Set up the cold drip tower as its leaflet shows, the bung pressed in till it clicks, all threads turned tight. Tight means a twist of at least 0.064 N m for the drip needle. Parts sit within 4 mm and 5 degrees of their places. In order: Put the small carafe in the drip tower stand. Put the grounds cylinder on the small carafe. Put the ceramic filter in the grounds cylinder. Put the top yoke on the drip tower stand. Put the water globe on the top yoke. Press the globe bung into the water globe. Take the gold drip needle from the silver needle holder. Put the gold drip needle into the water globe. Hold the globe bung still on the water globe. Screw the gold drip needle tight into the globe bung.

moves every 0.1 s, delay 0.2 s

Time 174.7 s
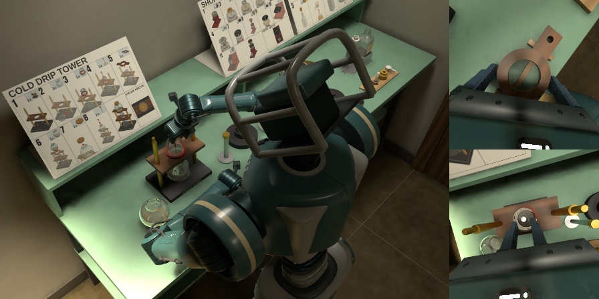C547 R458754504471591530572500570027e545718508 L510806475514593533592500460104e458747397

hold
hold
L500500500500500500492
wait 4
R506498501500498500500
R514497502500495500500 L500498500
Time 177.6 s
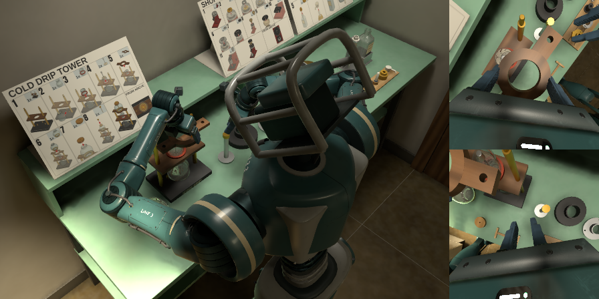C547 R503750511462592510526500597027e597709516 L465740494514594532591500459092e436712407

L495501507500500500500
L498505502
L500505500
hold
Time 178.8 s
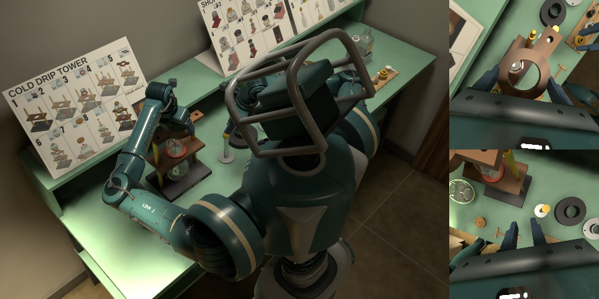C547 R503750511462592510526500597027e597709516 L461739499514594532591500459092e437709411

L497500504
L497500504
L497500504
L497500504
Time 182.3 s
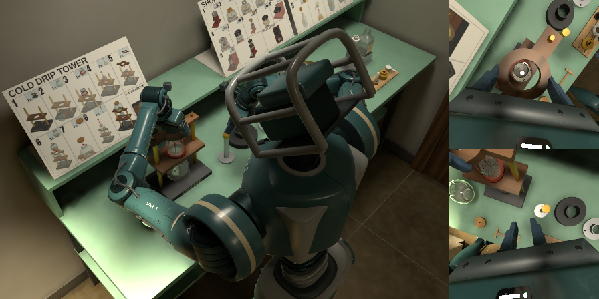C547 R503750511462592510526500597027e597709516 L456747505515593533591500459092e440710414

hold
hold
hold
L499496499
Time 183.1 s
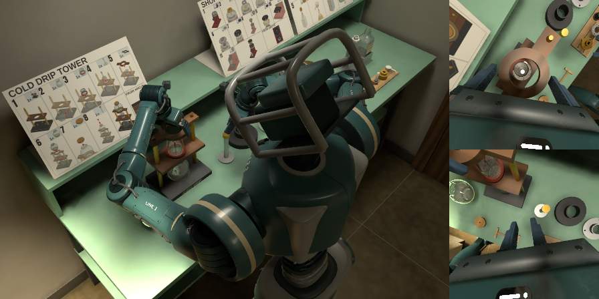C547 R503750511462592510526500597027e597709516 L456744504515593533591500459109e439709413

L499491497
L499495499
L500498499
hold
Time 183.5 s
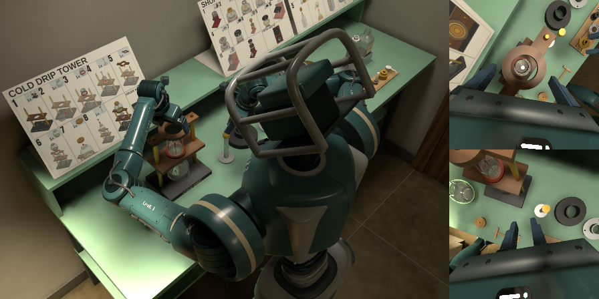C547 R503750511462592510526500597027e597709516 L455739502514593533591500459109e438707412

hold
R495502495500499500540 L496497494499499500500
R488504488500497500540 L492495486499498500500
R478507480500495500540 L488495473500497500500
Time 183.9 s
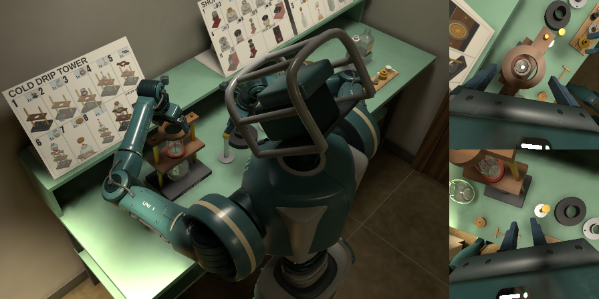C547 R502750511462592510526500597027e597709516 L455738502514593533591500460109e437707412

R471509473500493500537 L486499461500496500500
R466510468500492500500 L486504454499495500500
R464511466500491500500 L488509450499495500500
R464512466500491500500 L490512450499495500500
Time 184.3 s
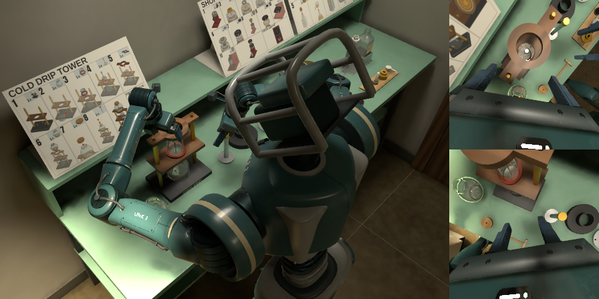C547 R492753501461592506517501599061e587713516 L449737488512594533594501465109e431708402

R464512466500491500500 L492515450498495499500
R463512465500491501500 L493517450498495499500
R464512465500492501500 L494518451499495500500
R464513466500492500500 L495520451499494500500
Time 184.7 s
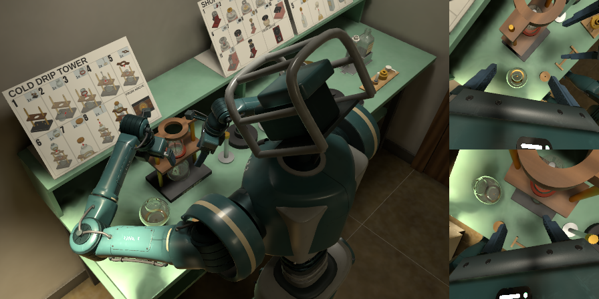C547 R475759486461592501503501600075e568720514 L445742466509594533596500472109e424713381

R464514466500491500500 L495522451499494500500
R464514466500491501500 L496522453499495500500
R465514468500491501500 L497522454499495500500
R467515471500492501500 L498522457499495500500
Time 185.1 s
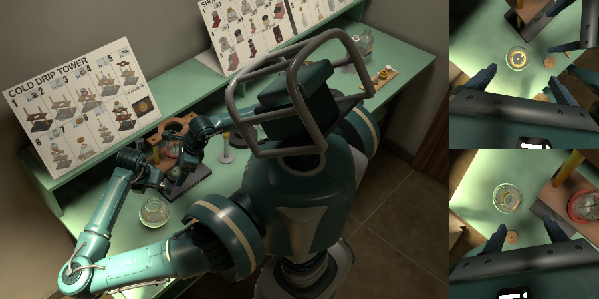C547 R459765470462592496490501599075e549725507 L443751445506594533598501481109e423715358

R471515474500493500500 L498520462499496500500
R478514481500494500500 L499516470499497499500
R485512489500496501500 L499512478499498500500
R492511496 L500508487499498500500
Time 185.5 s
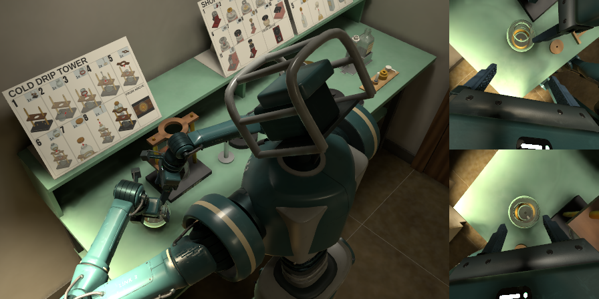C547 R446772458463592491478501598075e535726497 L442761427503595532599501488109e426711337

R496508499 L500504492
L500502496
L500501499
hold
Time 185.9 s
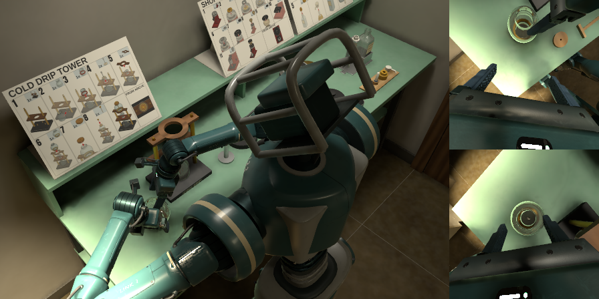C547 R442776456462592490476500597075e531727493 L441763421503595531599501490109e428708330

hold
hold
R500507503500500500493
R500513505
R497516503
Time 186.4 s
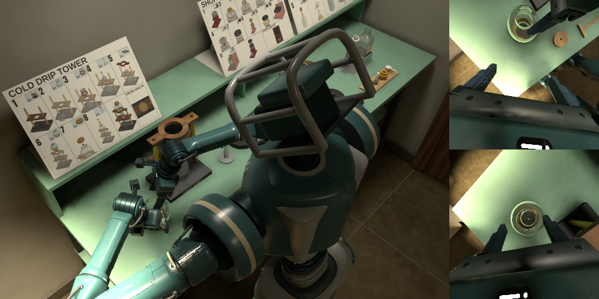C547 R442776456462592490476500597075e531728493 L441764421503595531599500490109e429708330

R495515500
R495511498
R497507499
R499504500
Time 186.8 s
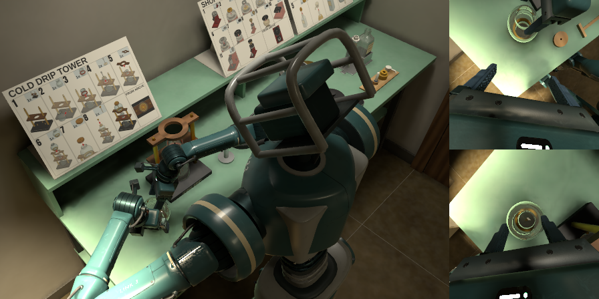C547 R441783457462592490476500597068e531729491 L441764421503595531599500490109e429708330

hold
R500500500
R500500500500500500475
hold
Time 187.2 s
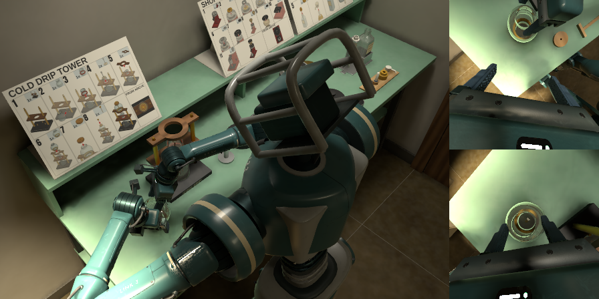C547 R440784457462592490476500597068e531730490 L441764421503595531599500490109e428708330

hold
hold
hold
hold
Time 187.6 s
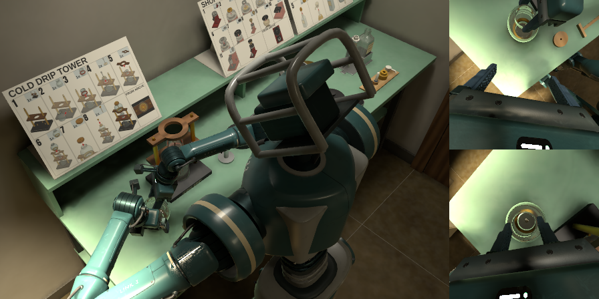C547 R440784457462592490476500597052e531730490 L441764421503595531599500490109e428708330

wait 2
R500492500
R500483500
R501472498500502500500
R504464496500505500500
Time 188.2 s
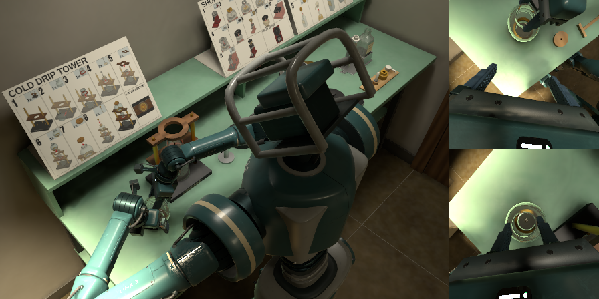C547 R440782457462592490476500597052e531730490 L441764421503595531599500490109e429708330

R507456494500509500500
R511452493500511500500
R514450495500512500500
R515450500500513499500
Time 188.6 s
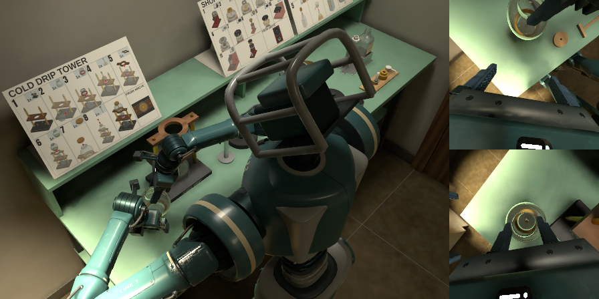C547 R443765455461592494486500599052e530725493 L441764421503595531599500490109e428708330

R514450506500514499500
R513450511500513500500 L501501501500500500471
R513452518501513500500 L506504504
R512455524500513500500 L513509509
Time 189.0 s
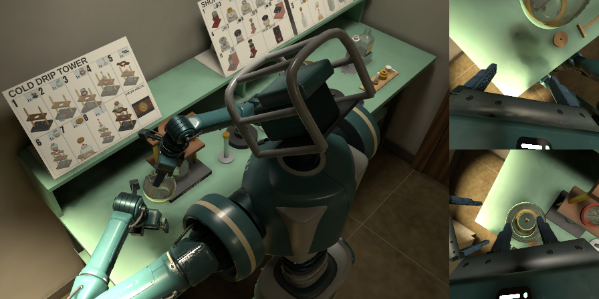C547 R449743456461592502506500600052e528717497 L441764421503595531599500490109e428708330

R510459532500513500500e507470517 L522516516
R509463538500513499500e511460521 L530523522
R507468542500514499500e515463520 L535526525
R505472546500514500500 L537528526
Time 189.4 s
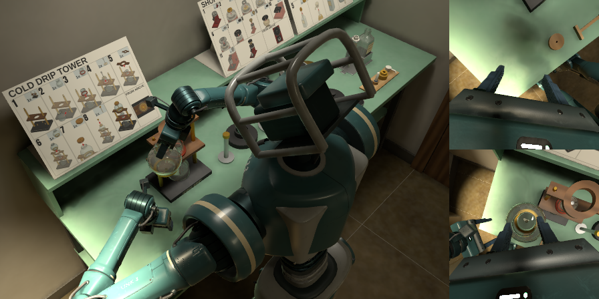C547 R454724467462592510525500597052e529706502 L449769427503595531599500490080e428714335

R504478549501513500500e516478513 L536529527
R503484550501513500500e519480513 L536530527
R501492549500512501500e516488510 L534529525501500500500
R500499543500511500500e513496507 L529528522
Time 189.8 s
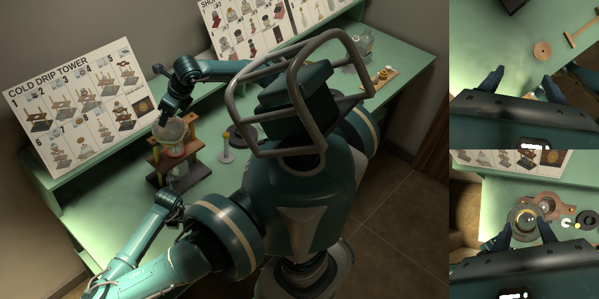C547 R457713488466592517545500590052e536693510 L465782438503595531599500490080e432730351

R500507531501508500500 L520524517
R500511518501506500500 L512519513
R500512508 L506515507
R500508502 L501509503
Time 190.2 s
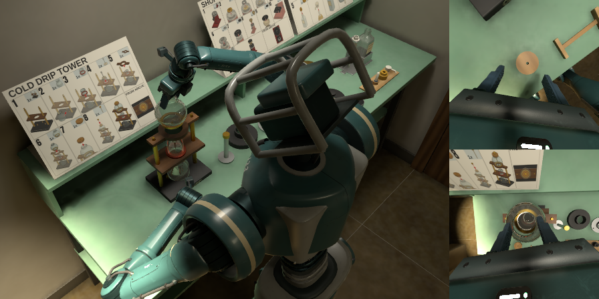C547 R457714504468592522557500582051e541690513 L476794448503595531599501490080e439741363

R500504499 L500503501
R500501499
L500500500
hold
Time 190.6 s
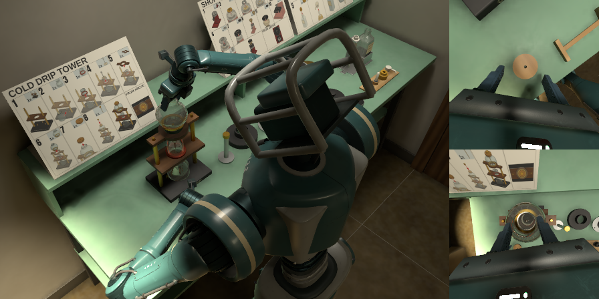C547 R457717505469592523559500581051e542692513 L477797449503595532599501490080e441743365

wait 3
R500500500
R500501501
R500503501
R500504500500500501500
R500504500
R500504500
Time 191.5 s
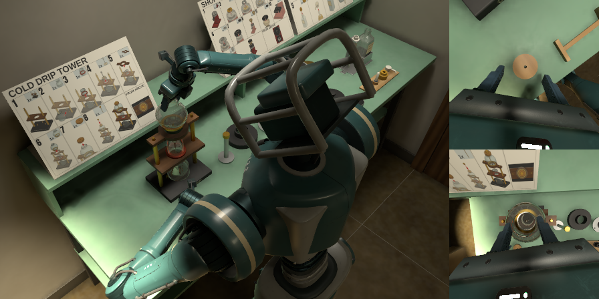C547 R457718506469592523558500581051e542692513 L477798449503595532599500490080e441743365

R500504499
R500504499
R501504500
R501505500
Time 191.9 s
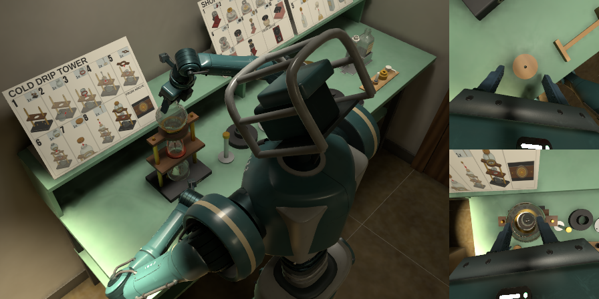C547 R457720506468592523558500581051e542694514 L477797449503595532599500490080e441743365

R500505500
R500504500
R500504500
R500504500
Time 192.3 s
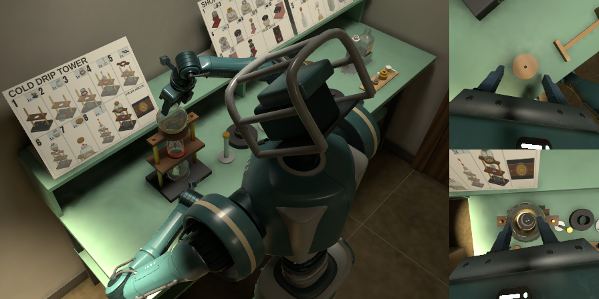C547 R457722506468592523558500581051e543695514 L477797449503595532599501490080e441743365

R500505500
R500500500
hold
hold
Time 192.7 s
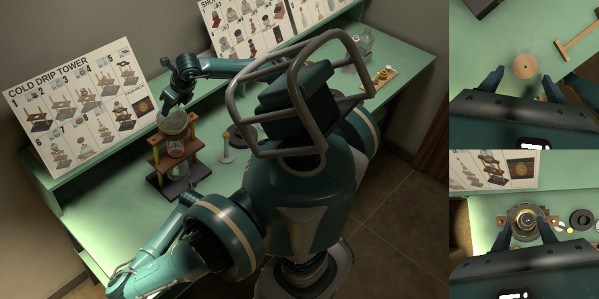C547 R457723505468592524558500581051e543695514 L477797449503595532599501490080e441743365

hold
hold
hold
R500500500500500500515
hold
